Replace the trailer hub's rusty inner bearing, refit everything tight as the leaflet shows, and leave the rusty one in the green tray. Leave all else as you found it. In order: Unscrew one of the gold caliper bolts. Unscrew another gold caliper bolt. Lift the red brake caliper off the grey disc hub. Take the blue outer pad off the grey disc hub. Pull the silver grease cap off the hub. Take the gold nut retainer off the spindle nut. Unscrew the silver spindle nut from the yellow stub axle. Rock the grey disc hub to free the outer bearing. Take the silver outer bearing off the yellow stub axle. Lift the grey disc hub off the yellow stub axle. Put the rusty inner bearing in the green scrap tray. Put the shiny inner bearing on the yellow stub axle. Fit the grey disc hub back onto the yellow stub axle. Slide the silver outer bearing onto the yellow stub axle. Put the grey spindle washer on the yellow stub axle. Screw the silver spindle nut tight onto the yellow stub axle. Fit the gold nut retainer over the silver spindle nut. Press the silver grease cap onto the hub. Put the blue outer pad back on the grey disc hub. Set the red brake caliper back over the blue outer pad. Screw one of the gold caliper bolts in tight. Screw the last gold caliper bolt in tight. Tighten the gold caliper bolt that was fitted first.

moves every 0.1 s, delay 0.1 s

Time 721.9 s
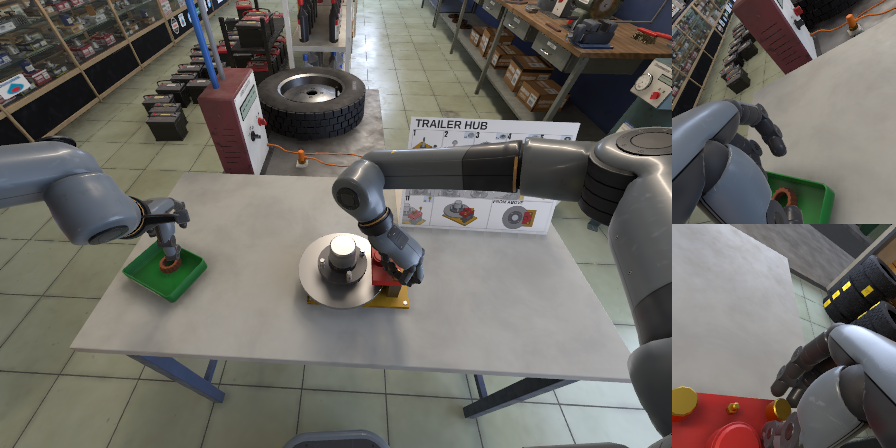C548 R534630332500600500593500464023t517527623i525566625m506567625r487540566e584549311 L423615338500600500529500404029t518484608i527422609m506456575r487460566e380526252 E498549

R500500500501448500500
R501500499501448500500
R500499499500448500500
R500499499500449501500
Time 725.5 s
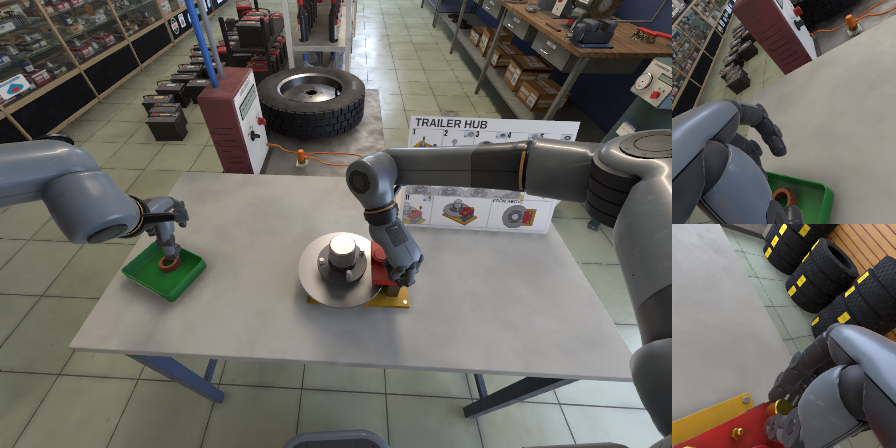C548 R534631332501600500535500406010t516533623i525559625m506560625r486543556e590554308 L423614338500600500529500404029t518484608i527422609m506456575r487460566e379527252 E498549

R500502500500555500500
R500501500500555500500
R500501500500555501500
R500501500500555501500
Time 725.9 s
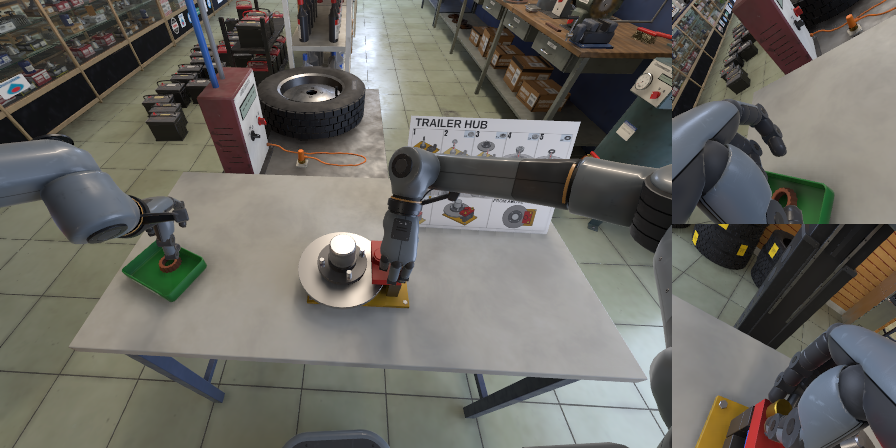C548 R535631331501600500455500411010t516533623i525559625m506560625r486543556e604556298 L423614338500600500529500404029t518484608i527422609m506456575r487460566e379527252 E498549

R500501500500555501500
R500501500501555500500
R499501500501555500500
R499500500500554501500t505523491i499487495m500489495
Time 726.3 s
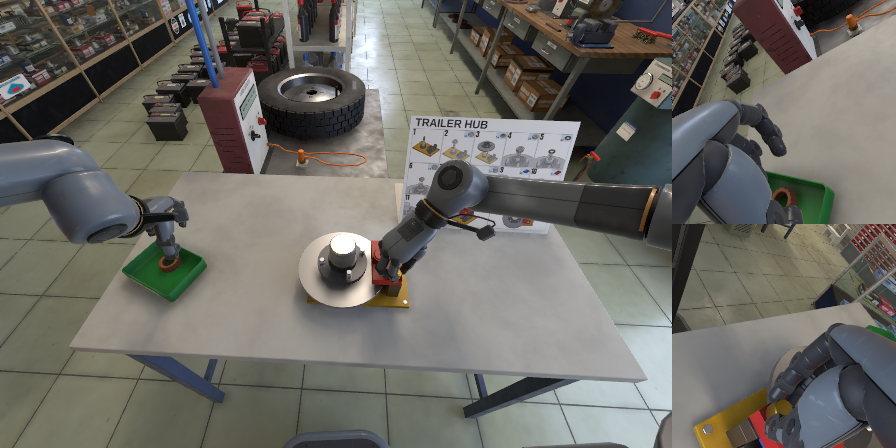C548 R535631331501600500404501473010t516533623i525559625m506560625r486543556e617552283 L423614338500600500529500404029t518484608i527422609m506456575r487460566e379527252 E498549

R500500500500539502500t502511497i500494498m500495498
R500500500500519501500t499500500i500501500m500501500
R500500500500507500500t499499500i500501500
R500500500t500499500i500501500m500501500
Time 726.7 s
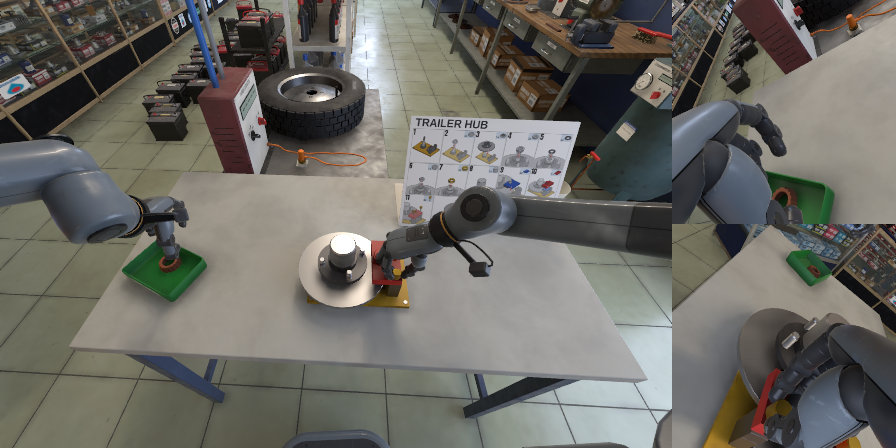C548 R535631331500600499402500520013t516531624i525561625m506561625r486543556e621548277 L423614338500600500529500404029t518484608i527422609m506456575r487460566e379526252 E498549

Rt500498500i500502500m500502500
Rt500497500i500503500m500504500
Rt501495499i501507499m500506499r500498504
R500500500500496500500t501498500i500505499m500504500r500499505
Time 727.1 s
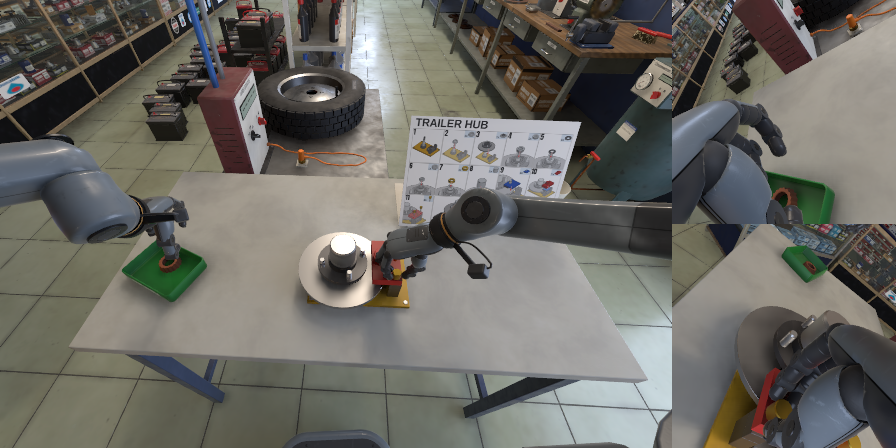C548 R535631331500600500402500521019t516528624i525564625m506564625r486543557e621548277 L423614338500600500529500404029t518484608i527422609m506456575r487460566e379526252 E498549

R500499500500478500500i500502499m500501500r500499505
R501498501500460500500r500499506e489512520
R501499502500451500500
R500498502500450500500r500499504
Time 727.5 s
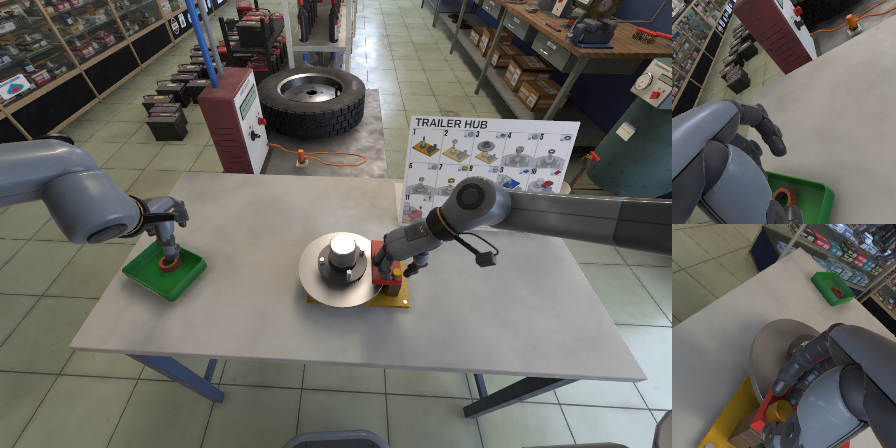C548 R535630331500600500402500480023t517527624i525567624m506567625r487540564e616552285 L423614338500600500529500404029t518484608i527422609m506456575r487460566e379527252 E498549

R499498502500449500500
R500500501500449500500r500500501
R500500501501449499500
R500500501501450499500e467498528
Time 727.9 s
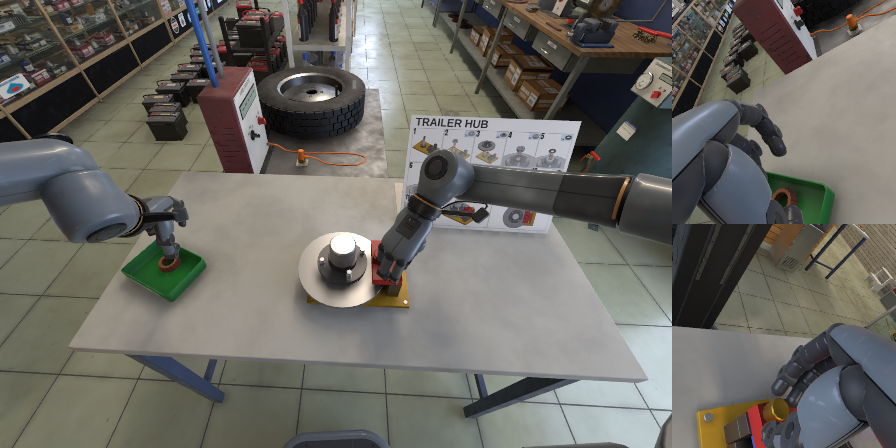C548 R535630331499600500443499418023t517527624i525567624m506567625r487540567e604557298 L423614338500600500529500404029t518484608i527422609m506456575r487460566e379526252 E498549

R499500501500449499500
R499500501500449499500
R500501501501449499500
R500500501501449499500
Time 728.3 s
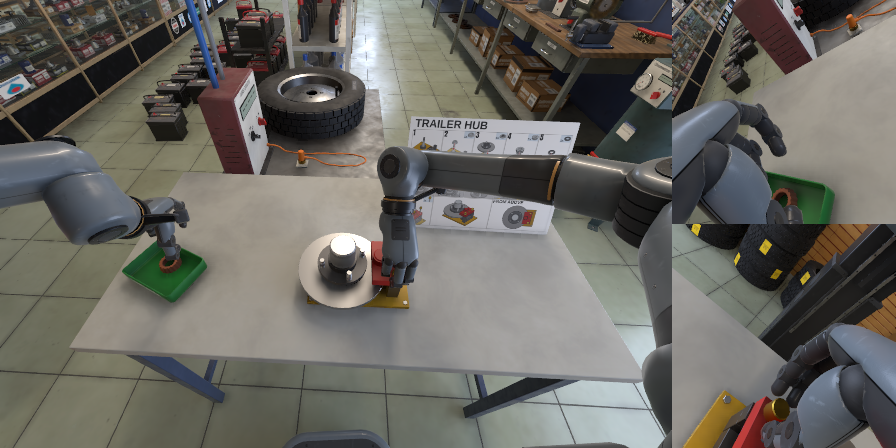C548 R534630332499600499516500401023t517527624i525567624m506567625r487540567e591556307 L423615338500600500529500404029t518484608i527422609m506456575r487460566e380526252 E498549

R499500500501449499500
R499500500501449499500
R500500499501449500500
R500500500501449500500e494479502
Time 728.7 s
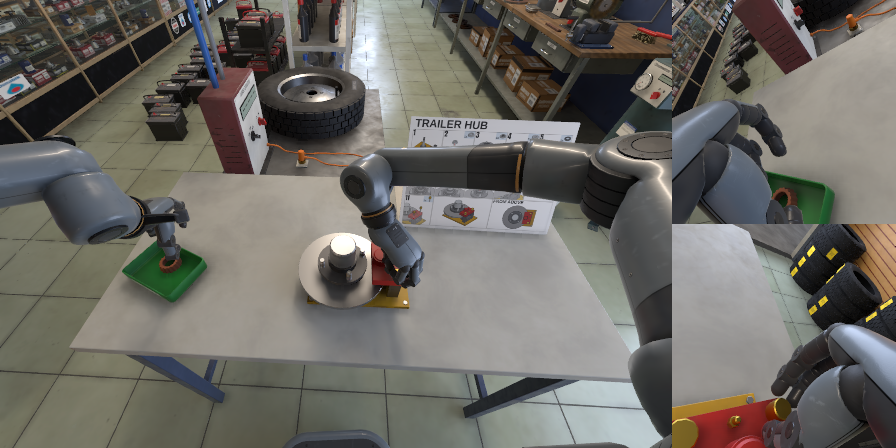C548 R534630332499600499580500441023t517527624i525567624m506567625r487540567e584551311 L423615338500600500529500404029t518484608i527422609m506456575r487460566e380526252 E498549

R500500500501449500500
R500501499501450500500
R500502499501450500500
R500502499501453500500t500503500i500498500m500497500
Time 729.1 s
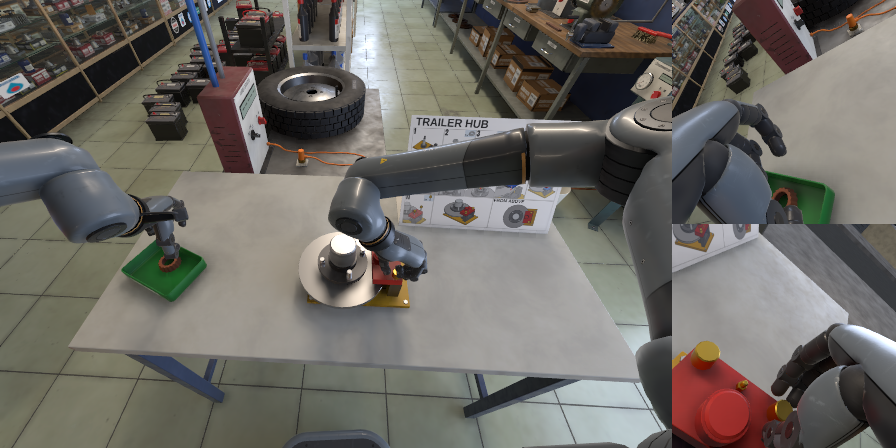C548 R534630332500600500599500513023t517527624i525567624m506567625r487540567e585541310 L423614338500600500529500404029t518484608i527422609m506456575r487460566e380526252 E498549

R500501499500469500500t500505500i500496500m500495500
R500501499500487500500t500505500m500495500
Rt500501500i500496500m500495500
Ri500496501m500495500
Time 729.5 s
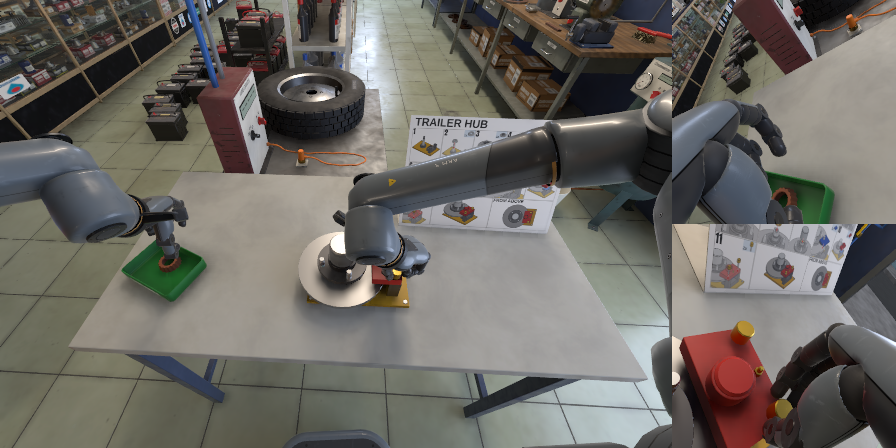C548 R534631332500600500586500550016t517530624i525564624m506562625r487540567e587538309 L423614338500600500529500404029t518484608i527422609m506456575r487460566e379527252 E498549

Ri500496501m500500499
Ri499495500m500501500
R500501500500504500500t500503499i500498499m500498499
R500501500499522500500t501513497i500494498m500493498r500500498
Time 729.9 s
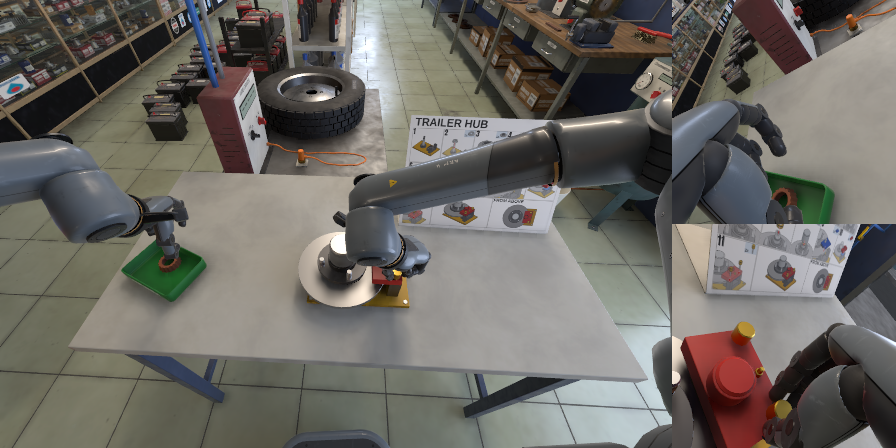C548 R534630332500600500587499550015t517529624i525560626m506562625r487540567e587538309 L423614338500600500529500404029t518484608i527422609m506456575r487460566e379526252 E498549

R500501500499541500500t502522493i499490496m500489496r500500497
R500501501499549500500t503525491i499488496m500488495r500500497
R500501501500550500500t504526490i499487495m500487494r500500497
R500501501500551500500r500500497
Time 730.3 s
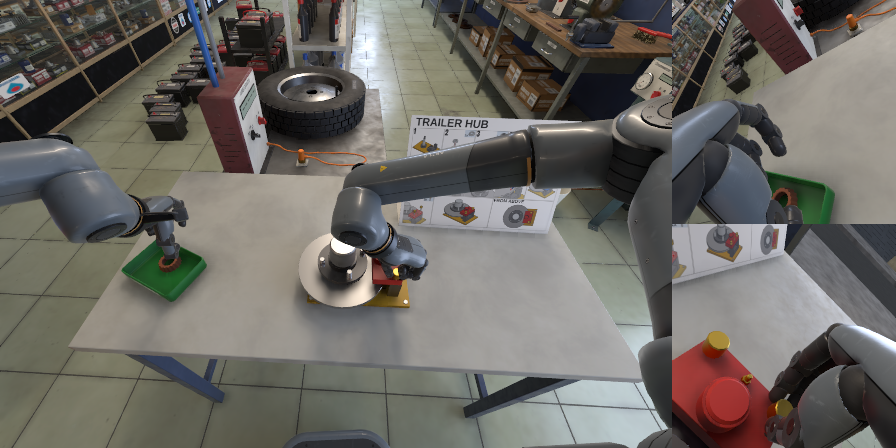C548 R534630332500600500600500493010t516532623i525559625m506560625r487540564e584546311 L423614338500600500529500404029t518484608i527422609m506456575r487460566e380526252 E498549

R500501501500551500500m500486494r500500497e501516500
R500501501499551500500r500500497
R500501501500551500500
R500501500500551500500r500501497
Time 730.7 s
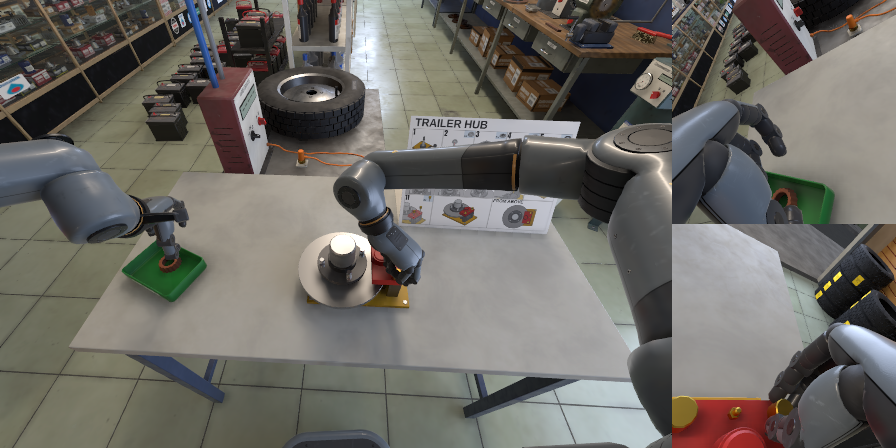C548 R534631332500600500567499426010t516533623i525559625m506560625r487540560e586554310 L423614338500600500529500404029t518484608i527422609m506456575r487460566e379526252 E498549

R500501500500551500500
R500501501500551500500
R500501501500551501500r500501499
R500501500500551501500e530501480
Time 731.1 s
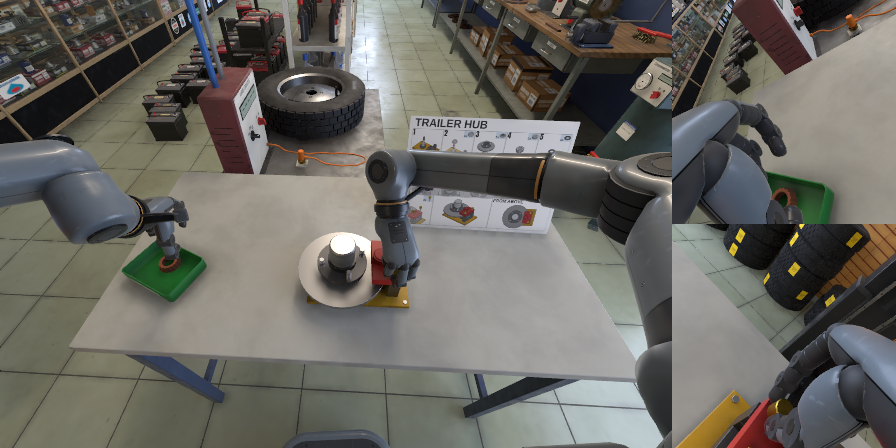C548 R535631332501600500497500400010t516533623i525559625m506560625r487541557e596558304 L423614338500600500529500404029t518484608i527422609m506456575r487460566e379526252 E498549

R500500500500551500500
R500500501500551500500
R500500501500548501500t503519493i499490496m500489495r500501500
R500500501500532501500t501506499i500496499m500496499
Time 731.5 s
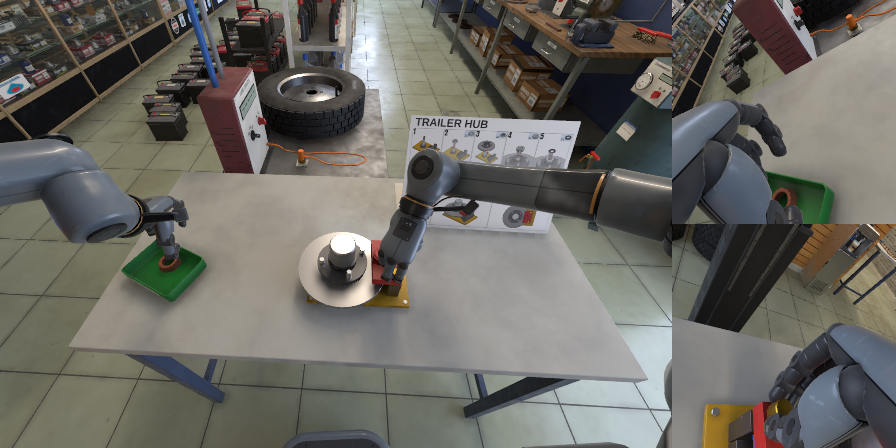C548 R535631331500600500430500429010t517533623i525559625m506560625r487542557e610556293 L423614338500600500529500404029t518484608i527422609m506456575r487460566e379527252 E498549

R500500501500515500500t500499500i500501500m500501500r500499500
Rt500499500i500501500m500501500r500499500
Rt500499500i500502500m500502500
Rt500498500i500502500m500502500
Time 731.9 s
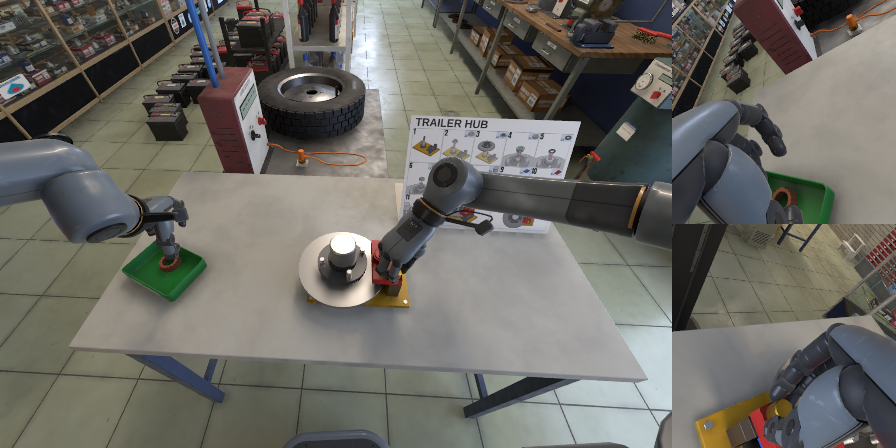C548 R535631331500600500416500446014t517530624i525562625m506562625r487542557e612556290 L423614338500600500529500404029t518484608i527422609m506456575r487460566e380526252 E498549

Rt500495500i501505500m500506500r500500502
Ri501505499r500499505
R500500500500489500500t500498500r500499505
R500499501500469500500i500501500m500502500r500499506
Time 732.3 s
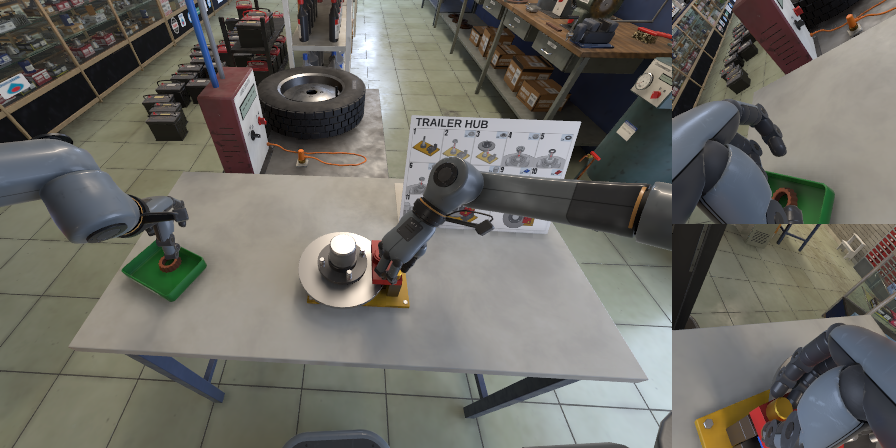C548 R535631331500600500417500444024t516526624i525567624m506567625r487541560e611556291 L423614338500600500529500404029t518484608i527422609m506456575r487460566e379526252 E498549

R499498501500456500500t500501500r500500505
R499497502500452500500m500499500
R499497501500450500500r500500502
R499498500501450500500
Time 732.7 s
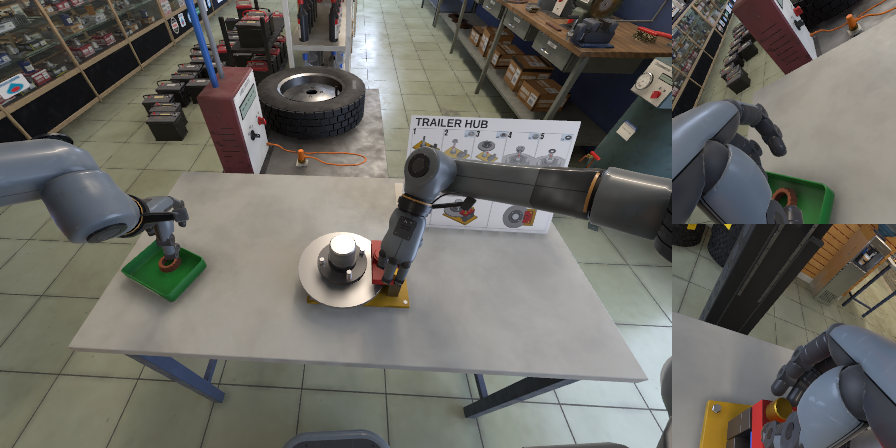C548 R535630332499600500468500405024t517527624i525567625m506567625r487541566e599557302 L423614338500600500529500404029t518484608i527422609m506456575r487460566e380526252 E498549

R499500500501451499500e471492519
R499500501501451499500
R499500501500450499500
R499500500500450499500
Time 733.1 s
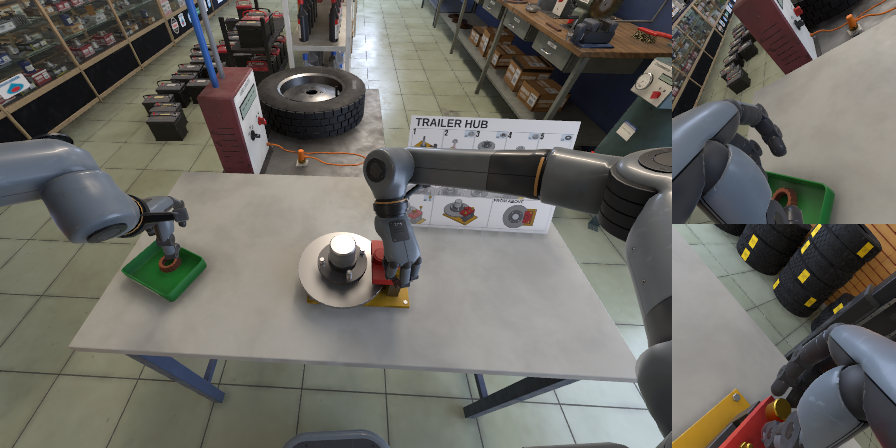C548 R534630332499600500541500409023t517527624i525567625m506567625r487540567e588554309 L423614338500600500529500404029t518484608i527422609m506456575r487460566e379526252 E498549

R499499500501451500500
R499499499501451500500t500499500
R500500499500451500500
R500500499500450500500e497479500
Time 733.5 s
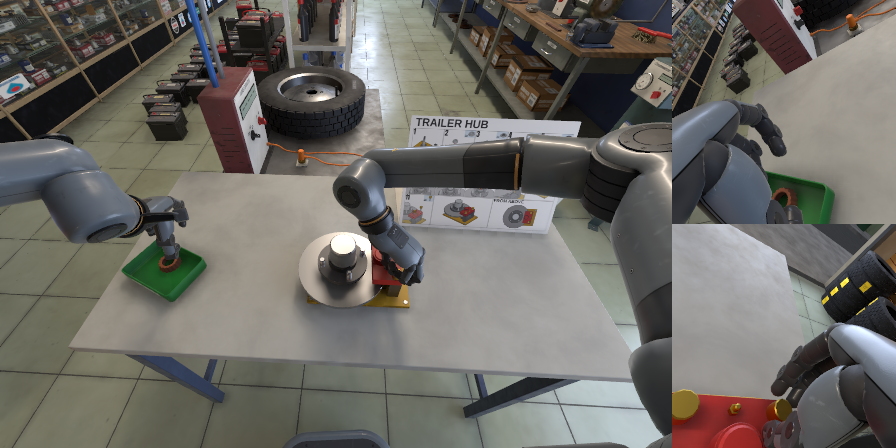C548 R534630332500600500592500461023t517527624i525567625m506567625r487540567e584548311 L423614338500600500529500404029t518484608i527422609m506456575r487460566e380526252 E498549

R500500500501451500500
R500501499501452500500
R500502498500451500500
R500502498500451501500
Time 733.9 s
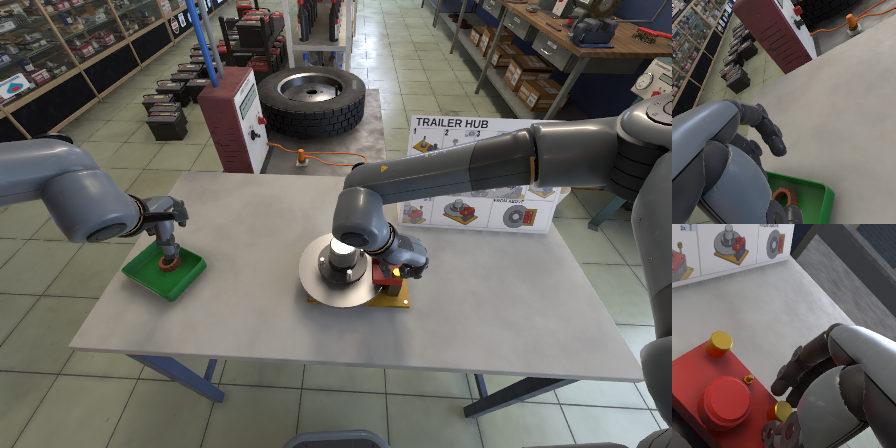C548 R534630332500600500594500534023t517527624i525567625m506567625r487540567e587539309 L423614338500600500529500404029t518484608i527422609m506456575r487460566e380526252 E498549

R500501499501462501500t500505500i499495500m500494500
R500501499501480500500
R500501500500493500500t500505500i499494500m500494500
Rt500499500i499494500m500494500
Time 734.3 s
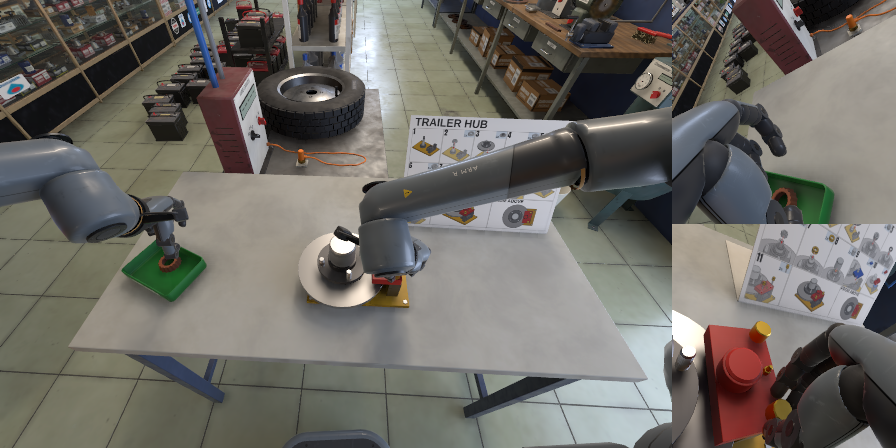C548 R534631332500600501569499573016t517530624i525563625m506561625r487540567e592536306 L423614338500600500529500404029t518484608i527422609m506456575r487460566e379526252 E498549

Ri499494500m500496500
Rt501505499i500498499m500498499
Rt501514496i500496498m500496497r500500498
R499501499t503529489i499489495m500489493r500500497
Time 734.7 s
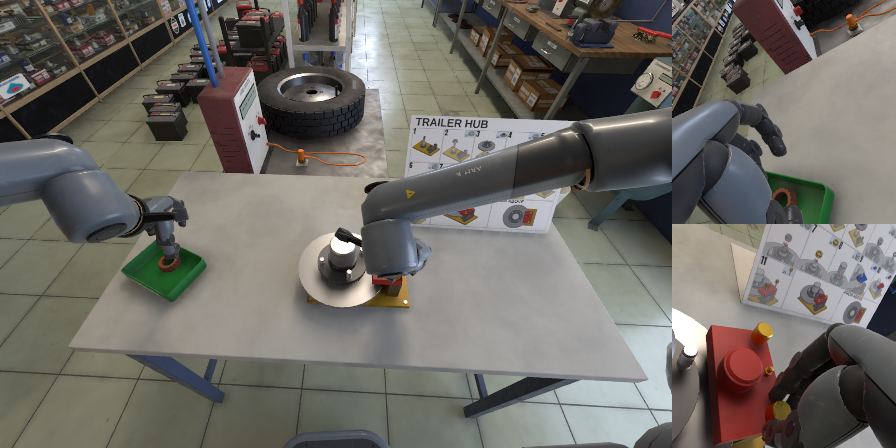C548 R534631332500600500568500573013t517529624i525560625m506559625r487540567e592536305 L423614338500600500529500404029t518484608i527422609m506456575r487460566e379526252 E498549

Rt506544477i498478490m500479488r500500497
Rt509552465i498471485m500474483r500500497
Rm500473483r500500497
Rr500500497
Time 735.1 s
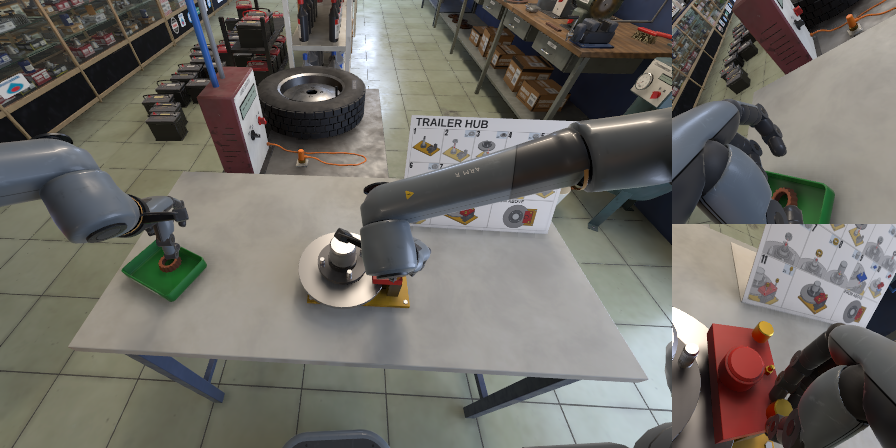C548 R534631332500600500569499573009t515533623i525559624m506559624r487540562e592536306 L423614338500600500529500404029t518484608i527422609m506456575r487460566e380526252 E498549

Rt511551465m500472482r500500497
hold
R501501500499510501500r500501497
R501501501499529501500
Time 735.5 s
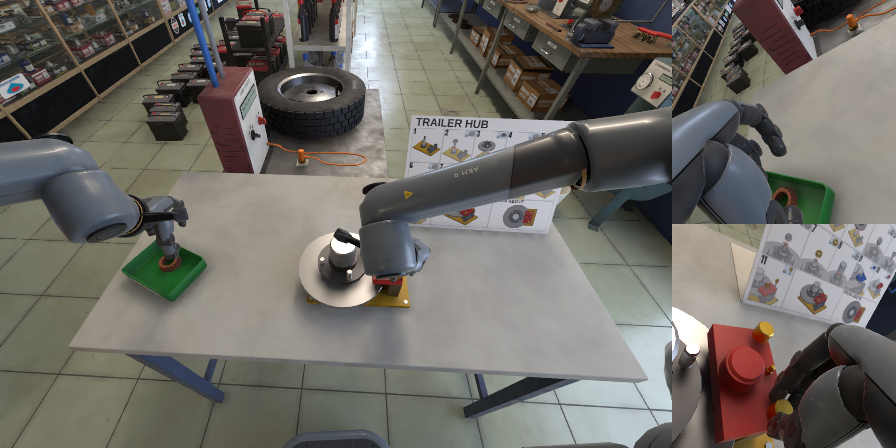C548 R534631332501600501570499571009t514533623i525558624m506559625r487540559e591536306 L423614338500600500529500404029t518484608i527422609m506456575r487460566e380526252 E498549

R501501501499542500500
R500501501499546500500t513551465r500501499
R500501501500536500500
R500501500500517501500
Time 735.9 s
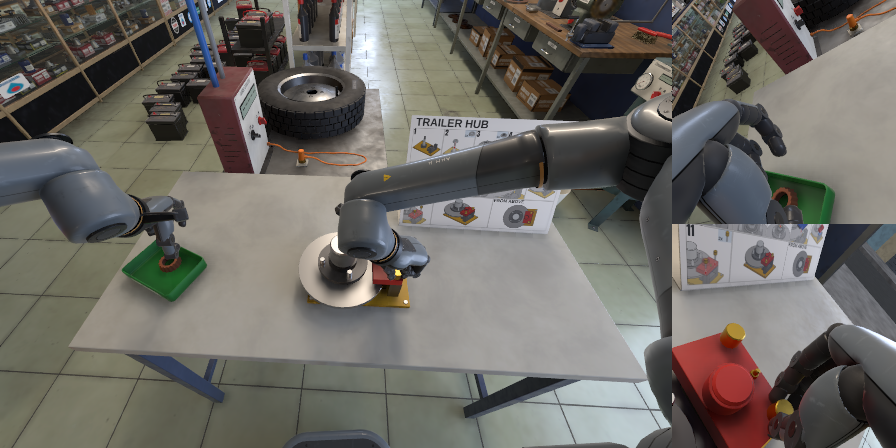C548 R534631332501600500598499520009t514533623i525558624m506560625r487542557e585544310 L423614338500600500529500404029t518484608i527422609m506456575r487460566e380526252 E498549

hold
hold
Rt510543477i498479490m500478487
Rt503516495i499493497m500492496
Rt500499500i500501500m500501500
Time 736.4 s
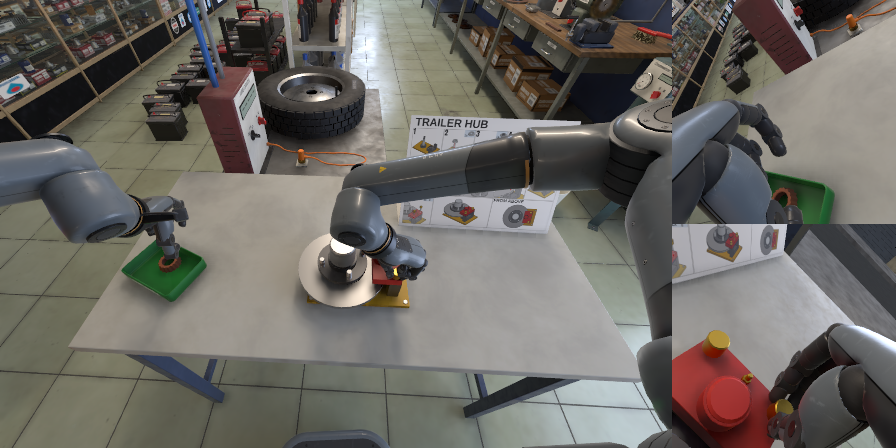C548 R534631332501600500599499512010t514533623i525559624m506560625r487542557e585544311 L423614338500600500529500404029t518484608i527422609m506456575r487460566e379526252 E498549

Rt500499500i500501500m500501500
Rt500498500i500501500m500502500
Ri500502500m500502500
R500501500500500500500t501495500i501506500m500505500r500499502
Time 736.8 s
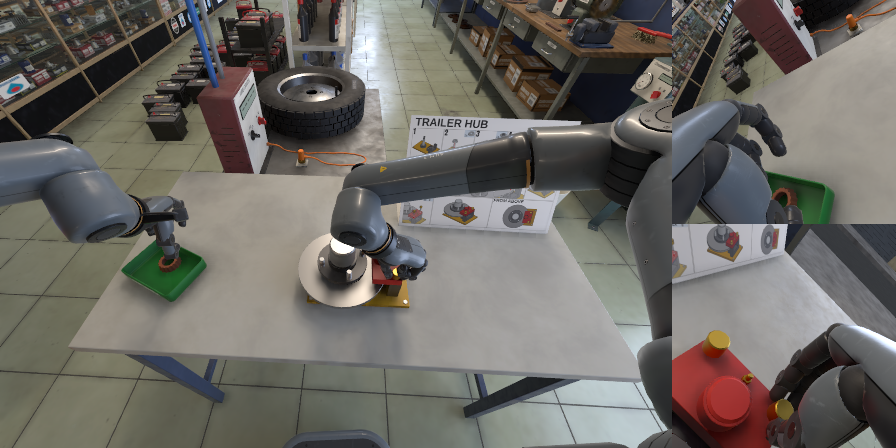C548 R534631332500600500599500512015t514530623i525561624m506562625r487542557e585544310 L423614338500600500529500404029t518484608i527422609m506456575r487460566e379526252 E498549

Rt502495500i501508500m500506500r500499505
Rt502497500i501508500m500506500r500498506
Ri501507501m500502500r500499506
Rt501501501i500501501m500499500r500500505
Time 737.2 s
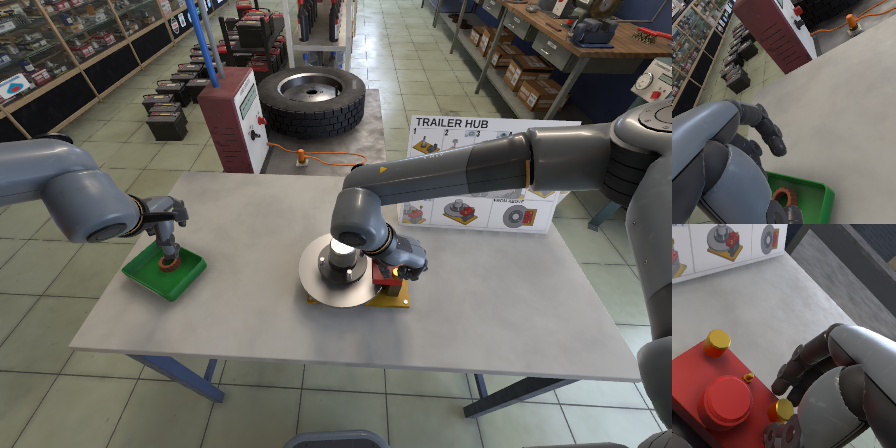C548 R534631332500600500599500512026t516526623i526570624m506568625r487540563e585544311 L423614338500600500529500404029t518484608i527422609m506456575r487460566e380526252 E498549

Rt502501501i500497501
Ri500496500r500500502
Rt502501500
hold
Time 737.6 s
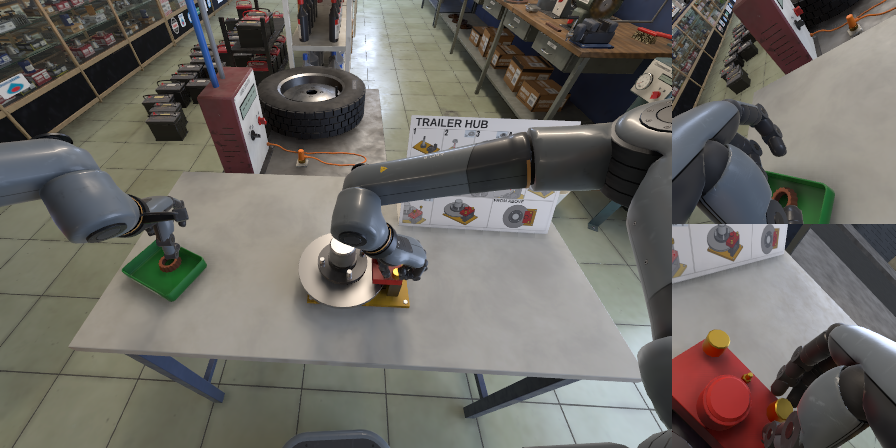C548 R534631332500600500599500512024t517527624i525567625m506567625r487540566e585544311 L423614338500600500529500404029t518484608i527422609m506456575r487460566e380526252 E498549

R501501501500498500500
R501500501500487500500t501501500
R500500500500475500500
R500500499501469500500e506485495
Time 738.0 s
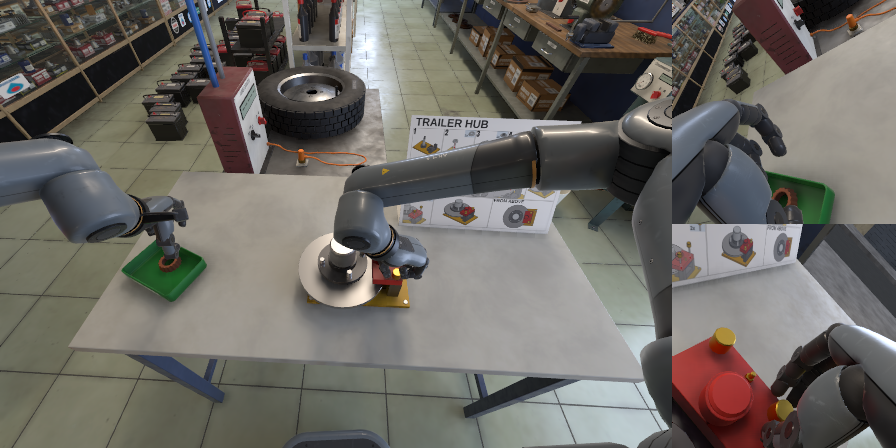C548 R534631332500600499595500531023t518527624i525568625m506567625r487540567e586542309 L423614338500600500529500404029t518484608i527422609m506456575r487460566e380526252 E498549

R500501499501469500500t499503500m500497500
R499501499500479500500t499505500m500495500
R498501500500490500500t499500500m500495500
Rm500495500
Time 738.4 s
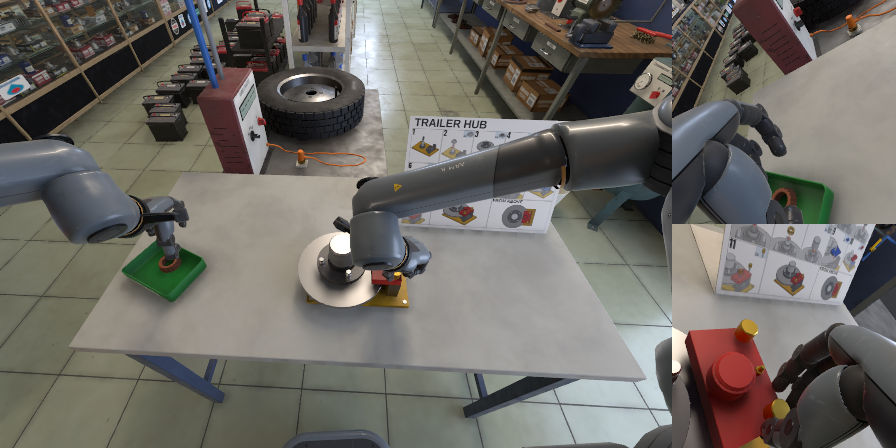C548 R535631332501600500581500559022t519529624i526572626m506562625r487540567e589538308 L423614338500600500529500404029t518484608i527422609m506456575r487460566e379527252 E498549

Rm500495500
Rm500495500
R497501501m500495500
Rm500495500
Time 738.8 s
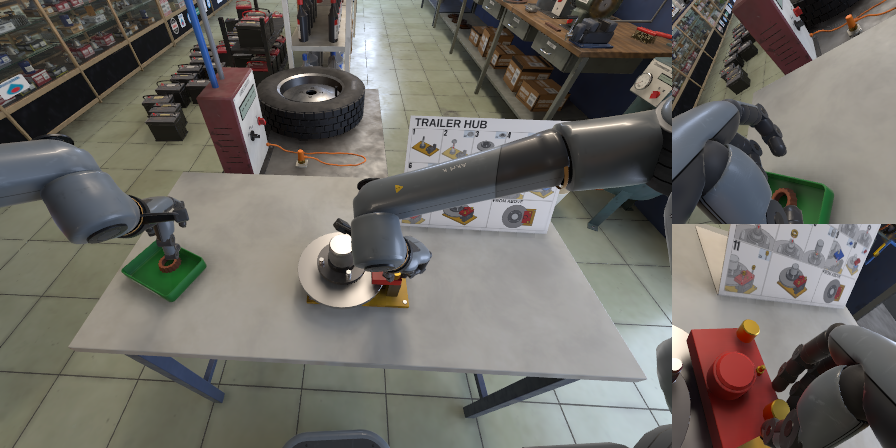C548 R535631332501600500581499559020t518528624i526572626m506557625r487540567e589538308 L423614338500600500529500404029t518484608i527422609m506456575r487460566e379527252 E498549

R497501501500499501500t499510498i499490498m500495498
Rt502532487i498479493m500486491r500500498
Rt506549472i497469488m500477484r500500497
R497501501t508552466i497465486m500476483r500500497
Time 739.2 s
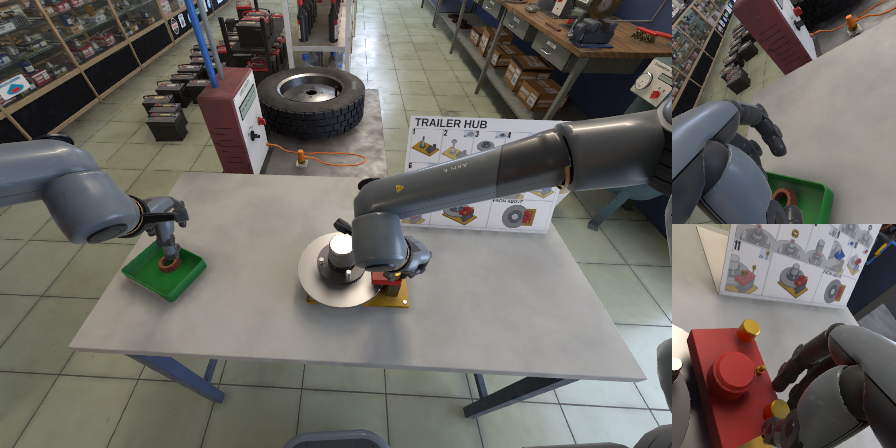C548 R535631332501600499580500560014t518532623i526572626m506552623r487540565e589538308 L423614338500600500529500404029t518484608i527422609m506456575r487460566e379527252 E498549

Ri497464485m500478485r500500497
Rt507547468i497461483m500493496r500500497
Rt508546469i496459482m500495499r500500497
R499500506500507501500r500500497
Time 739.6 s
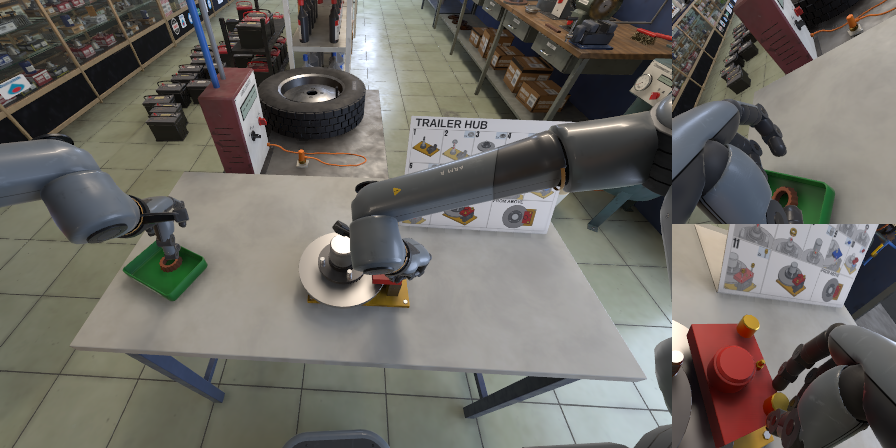C548 R535631331502600500581499559002t517536622i526573626m506535613r487540561e589538308 L423614339500600500529500404029t518484608i527422609m506456575r487460566e380527253 E498549

R499500507500522501500r500500497
R499500507500524502500t509548467i496459482m500493496r500501497
R500500508500512502500t509549467
Ri497462483r500501499
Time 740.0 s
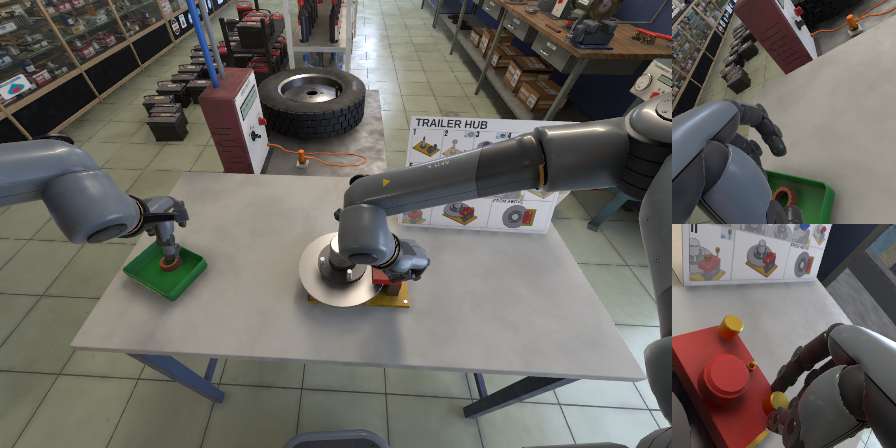C548 R535631331501600499593499536000t517537622i525568626m506534614r487541557e586541310 L423614339500600500529500404029t518484608i527422609m506456575r487460566e380527253 E498549

Rm500493495r500501499
Rr500502499
Rt504528487i498480493m500496497r500501500
Rt500500499i500501500m500500499r500499501
Rt500499500m500501500
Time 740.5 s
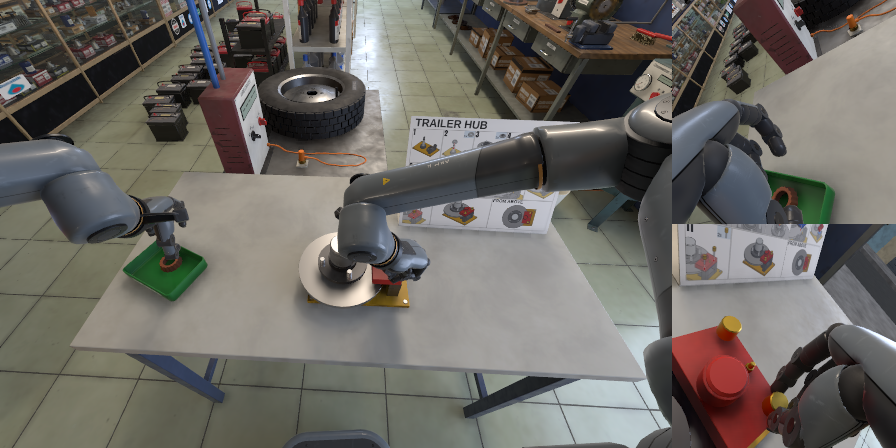C548 R534631331501600499593499536000t517535622i525567626m506534614r486542557e586541310 L423614339500600500529500404029t518484608i527422609m506456575r487460566e380527253 E498549

Ri500503500m500502501
Rt499501499i500503499m500504501
Rt499500499i500504500m500505502
R501501502t499494500i501507500m500523508r500499503
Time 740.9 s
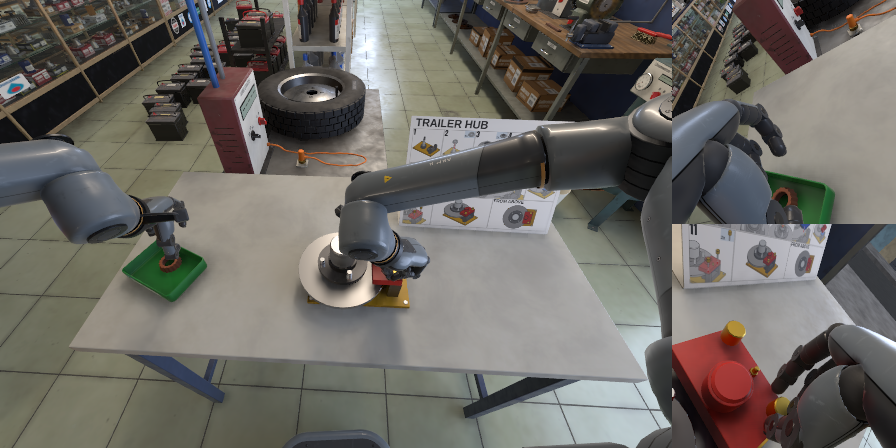C548 R534631332500600500593500536004t518533622i526571625m506535612r487541557e587541310 L423614338500600500529500404029t518484608i527422609m506456575r487460566e380527252 E498549

Rt498493501i500503500m500529510r500499505
R502502501500501500500t499494501i500498499m500539512r500499506
R503502503t500498500i500495499m500541512r500500506
Ri499495499m500541511
